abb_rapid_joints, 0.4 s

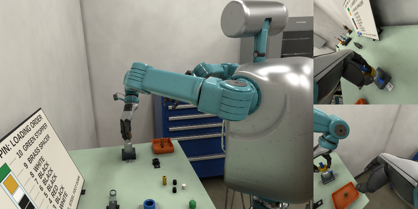R joints 95 34 -82 128 -134 80 -60, 474 -11 194, 11 54 -84, 98 -21 0, 32, tips 15 14 125, 15 79 126, 6 43 74. L joints 110 12 -119 62 105 -108 167, 540 210 106, 0 0 -100, 56 -83 0, 30, tips 15 -25 124, 21 -71 125, 4 -68 124. Torso joints 280. Base. Camera -155 836 493, 62 -74 -27, -77 -63 -4
T_ROB_R: MoveAbsJ [95.3,33.7,-82.3,128.2,-133.8,79.8,-60.4], vmax, fine, tool0;
T_ROB_R: g_MoveTo 31.7;
T_ROB_R: Set_thumb [15.4,14.5,124.7];
T_ROB_R: Set_index [15.5,78.9,126.0];
T_ROB_R: Set_middle [6.0,43.4,74.2];
T_ROB_L: MoveAbsJ [109.8,12.1,-119.4,61.7,105.2,-108.5,166.8], vmax, fine, tool0;
T_ROB_L: g_MoveTo 30.2;
T_ROB_L: Set_thumb [15.1,-24.7,124.0];
T_ROB_L: Set_index [20.9,-71.4,124.9];
T_ROB_L: Set_middle [4.0,-68.5,124.0];
Set_torso [280.4];
Set_base [0.0,0.0,0.0];

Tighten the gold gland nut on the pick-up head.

T_ROB_R: MoveAbsJ [95.2,33.7,-82.5,128.2,-134.0,79.8,-60.4], vmax, fine, tool0;
T_ROB_R: g_MoveTo 31.9;
T_ROB_R: Set_thumb [15.5,14.6,124.7];
T_ROB_R: Set_index [15.5,78.9,125.9];
T_ROB_R: Set_middle [5.8,43.9,73.9];
T_ROB_L: MoveAbsJ [117.4,22.1,-122.3,93.3,82.6,-93.1,140.1], vmax, fine, tool0;
T_ROB_L: g_MoveTo 15.2;
T_ROB_L: Set_thumb [16.2,-42.9,119.2];
T_ROB_L: Set_index [20.4,-58.3,122.0];
T_ROB_L: Set_middle [4.8,-64.5,123.4];
Set_torso [281.5];
